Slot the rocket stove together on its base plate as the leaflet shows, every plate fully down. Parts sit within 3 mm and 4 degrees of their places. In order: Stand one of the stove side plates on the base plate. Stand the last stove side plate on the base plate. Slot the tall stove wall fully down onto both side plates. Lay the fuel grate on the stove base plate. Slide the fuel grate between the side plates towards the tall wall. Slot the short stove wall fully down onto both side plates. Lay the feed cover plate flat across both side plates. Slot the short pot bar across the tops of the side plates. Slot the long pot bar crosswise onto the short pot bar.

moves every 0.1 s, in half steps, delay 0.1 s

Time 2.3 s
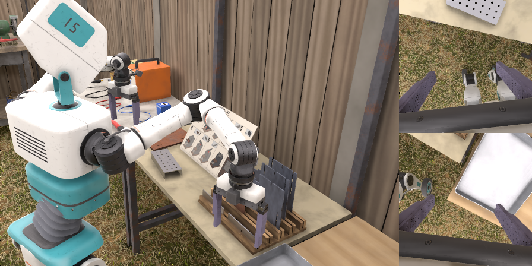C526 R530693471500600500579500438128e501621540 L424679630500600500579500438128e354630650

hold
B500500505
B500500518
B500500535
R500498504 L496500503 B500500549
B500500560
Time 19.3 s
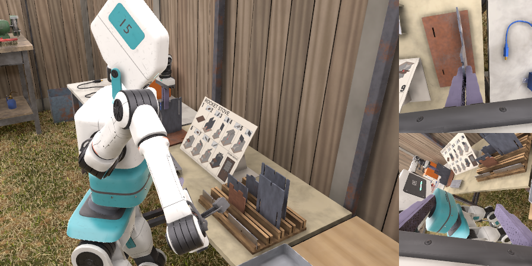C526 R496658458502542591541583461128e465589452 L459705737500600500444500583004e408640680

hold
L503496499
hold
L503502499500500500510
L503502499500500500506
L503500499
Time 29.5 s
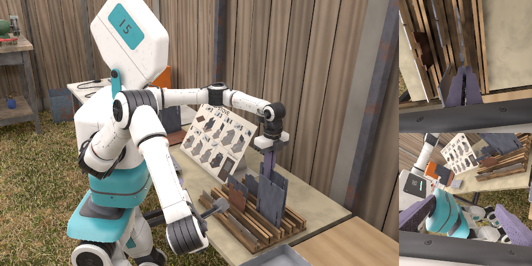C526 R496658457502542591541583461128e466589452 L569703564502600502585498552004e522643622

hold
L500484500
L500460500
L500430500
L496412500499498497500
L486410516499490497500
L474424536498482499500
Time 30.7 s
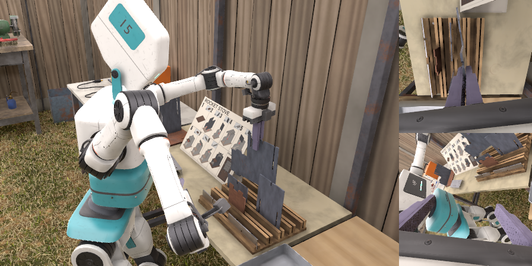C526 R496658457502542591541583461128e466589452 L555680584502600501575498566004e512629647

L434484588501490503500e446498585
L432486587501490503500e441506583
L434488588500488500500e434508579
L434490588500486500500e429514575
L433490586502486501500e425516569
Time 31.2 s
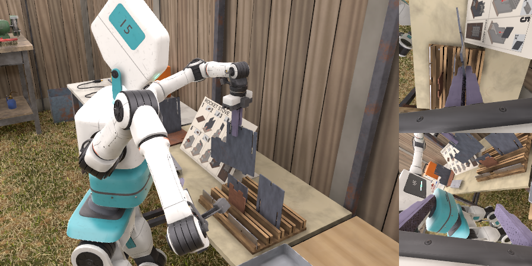C526 R496658457502542591541583461128e465589452 L536678608502600501568498574004e494631670

L433492586501484503500e419518563
L433492586499482502500e409522561
L430492586500480500500
L430492586502478501500
L431492585501476503500
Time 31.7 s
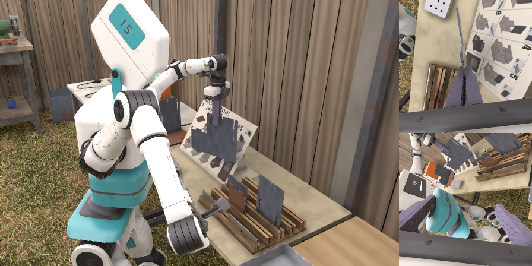C526 R496658457502542591541583461128e466589452 L518678631502600501554499584004e469638685

L435492580499476502500
L454492556500482500500
L475492530500490500500e466508506
Re501498498 L488490516500494500500e472490502
L489490515502494501500e473488501
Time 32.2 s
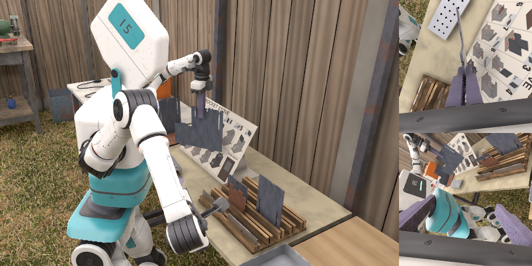C526 R496658457502542591541583461128e466588452 L505677647501600500540499592004e452643689

L484490519502494501500
L487488518500494500500
L488488516499494497500
L486490516500494500500
L486490516502494501500
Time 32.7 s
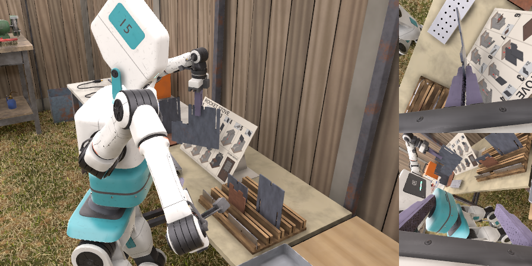C526 R496658457502542591541583461128e466589452 L501677651501600501535499594004e445642690

L484490519500492500500e467494500
L464488543500482500500e429480495
L441484569500472500500e389462483
L431480585502466501500e371444468
L431478585502464501500e376440454
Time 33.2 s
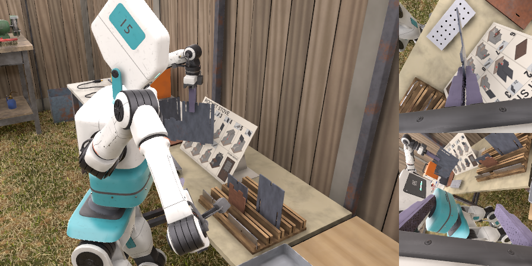C526 R496658458502542591541583461128e465589452 L491676664501600500518500598004e422634685

L432476583502464501500e396438444
L434476584502464501500e418454448
L433476586502464501500
L435480586502464501500
L442492585500464500500
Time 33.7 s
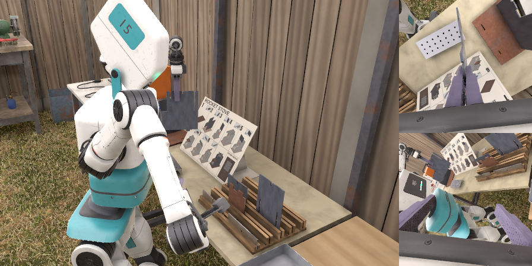C526 R496658457502542591541583461128e465589452 L473671687500600500484500599004e401625673

L455508585500464500500
L478536580502466501500
L498560574501468503500
L518576564499474502500e527522526
L529580551500478500500
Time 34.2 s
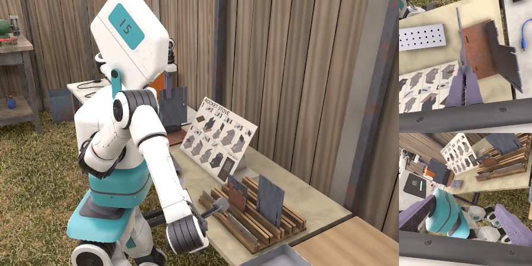C526 R496658458502542591541583461128e465589452 L465682709500600500453500588004e401628674

L531572537502484501500
L528556524502488501500
L519528511
L509504500
L504492497500500500500
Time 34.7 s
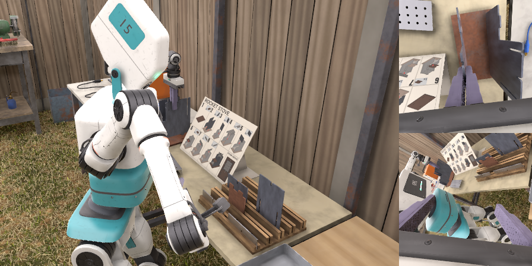C526 R496658458502542591541583461128e465589452 L471698717500600500443500582004e407630678

hold
L501494498
L500504500
L500514500
L500516500498500499500
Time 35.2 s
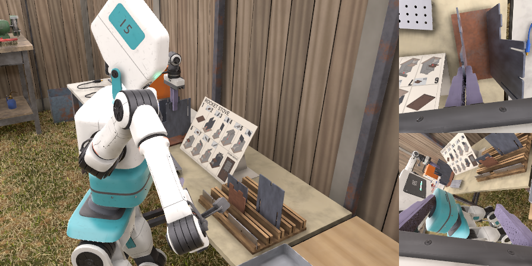C526 R496658458502542591541583461128e465589452 L471700718500600500443500582004e407631678

L501510498
L499502497
L499496497
L499494497
L502494496
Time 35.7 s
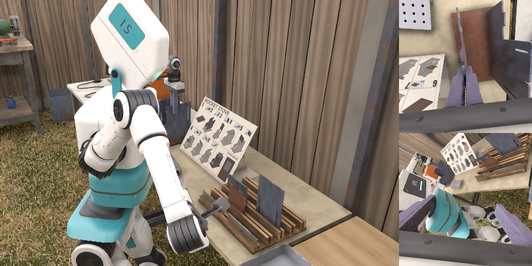C526 R496658458502542591541583461128e465589452 L471704717500600499443501582004e407632679

L503492493
L504492491e500504500
L504492491e501510503
L506492492e503508504
L503492493
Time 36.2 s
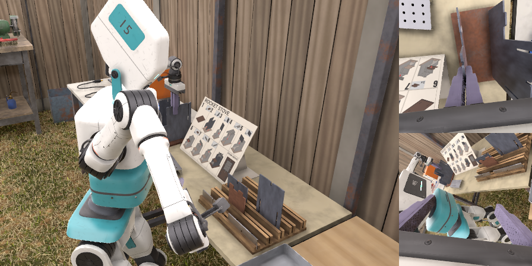C526 R496658458502542591541583461128e465589452 L472704717499600501443499582004e407632679

L502494496
L498496499
L496498503
L497500501
L500500500
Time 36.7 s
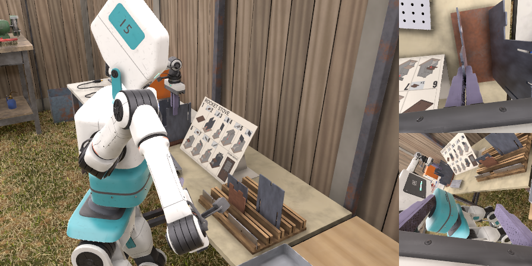C526 R496658458502542591541583461128e465589452 L472706717500600500443500582004e407633679

hold
hold
hold
L500504500500500500510
L500502500500500500506
hold
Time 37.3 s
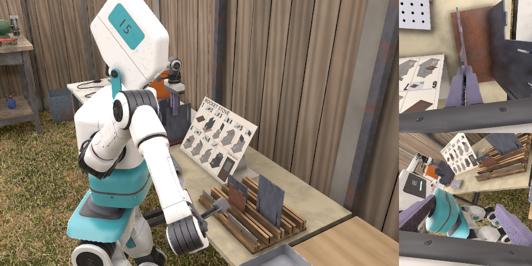C526 R496658457502542591541583461128e465589452 L472706717500600500443500582004e407633679

L500500500
hold
L498494499
L498474499
L500454500
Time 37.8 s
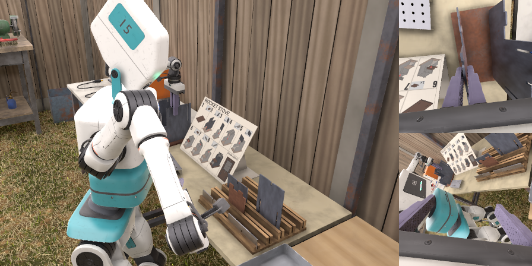C526 R496658457502542591541583461128e465589452 L472703717500600500443500582010e407632679

L500440500
L502434496500502500520
L508444484500506500500
L517462464499510502500
L531478439499514502500e505500503
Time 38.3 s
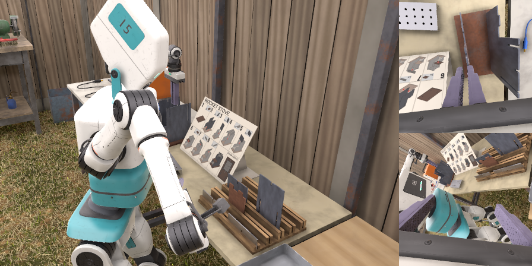C526 R496658457502542591541583461128e465589452 L474688713500600500447500585011e408628678

L543490419498516499500e508508506
L547496410498516499500
L547498405500516500500
L548500403500516500500
L550502404498518499500
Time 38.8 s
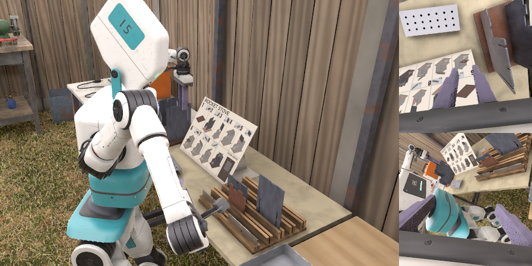C526 R496658457502542591541583461128e465589452 L486687689500600501460499592030e412628681

L550502404498518499500e553512523
L549500406498518499500
L549500406498518499500
L550500404497518501500
L550500404497520501500
